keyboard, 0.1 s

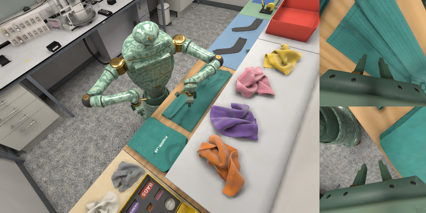R -262 962 612, 0 100 1, 47 1 -88, 35. L 97 954 657, 1 100 1, 8 -1 100, 35. Base. Camera 1054, -10 82 56, 99 12 0

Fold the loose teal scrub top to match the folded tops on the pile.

R> d9 f3 w2 e4 L> a1 f4 s8 e2
